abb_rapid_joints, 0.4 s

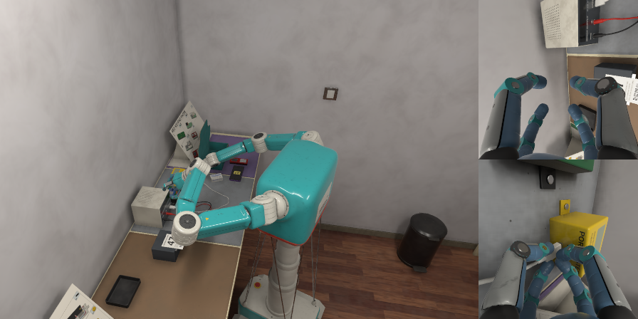R joints 68 21 -79 50 43 -29 93, 703 -90 38, 71 26 -65, 68 -50 54, 7, tips 0 -16 122, 6 0 118, 0 4 117, -17 0 122. L joints 73 76 -51 130 61 -90 126, 483 302 322, 68 14 -72, -35 -81 -48, 43, tips 0 29 123, 28 0 123, 0 -28 123, -28 0 123. Torso joints 523. Base. Camera -325 1164 1319, 38 -71 -59, -87 -49 2
T_ROB_R: MoveAbsJ [67.9,21.3,-78.8,49.9,42.8,-28.6,92.7], vmax, fine, tool0;
T_ROB_R: g_MoveTo 7.2;
T_ROB_R: Set_thumb [0.0,-16.5,122.2];
T_ROB_R: Set_index [5.9,0.0,118.1];
T_ROB_R: Set_middle [0.0,4.1,117.4];
T_ROB_R: Set_ring [-17.0,0.0,122.4];
T_ROB_L: MoveAbsJ [72.7,76.2,-51.2,129.7,60.8,-90.2,125.5], vmax, fine, tool0;
T_ROB_L: g_MoveTo 43.2;
T_ROB_L: Set_thumb [0.0,28.5,123.0];
T_ROB_L: Set_index [28.4,0.0,123.2];
T_ROB_L: Set_middle [0.0,-28.1,123.1];
T_ROB_L: Set_ring [-28.4,0.0,122.7];
Set_torso [523.1];
Set_base [0.0,0.0,0.0];

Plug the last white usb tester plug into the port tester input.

T_ROB_R: MoveAbsJ [68.1,20.2,-78.9,47.8,43.5,-27.6,91.7], vmax, fine, tool0;
T_ROB_R: g_MoveTo 0.0;
T_ROB_R: Set_thumb [0.0,6.5,108.2];
T_ROB_R: Set_index [-14.1,0.0,102.1];
T_ROB_R: Set_middle [0.0,-14.9,102.4];
T_ROB_R: Set_ring [14.9,0.0,99.4];
T_ROB_L: MoveAbsJ [72.7,76.2,-51.3,129.5,60.8,-90.1,125.4], vmax, fine, tool0;
T_ROB_L: Set_thumb [0.0,29.0,123.2];
T_ROB_L: Set_index [28.4,0.0,122.6];
T_ROB_L: Set_middle [0.0,-27.4,122.8];
T_ROB_L: Set_ring [-29.1,0.0,122.8];
Set_base [-0.1,0.0,0.0];
